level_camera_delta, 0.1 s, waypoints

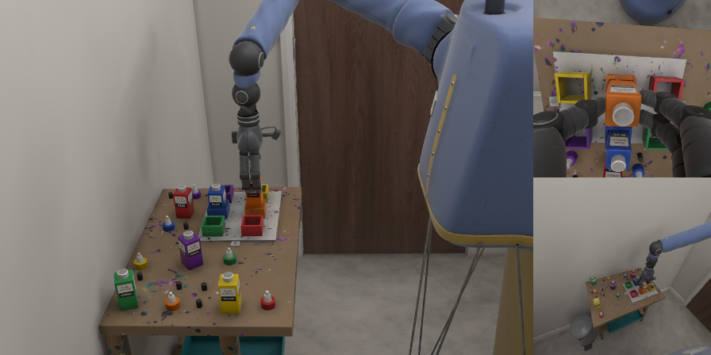R -89 830 1575, 0 100 -4, -9 -4 -100, 37, tips 0 -30 176, 15 30 178, -15 30 178. Base. Camera 946, -3 46 89, 100 6 0

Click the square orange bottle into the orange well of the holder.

R500512501500499500484t500533486i500473491m500473491
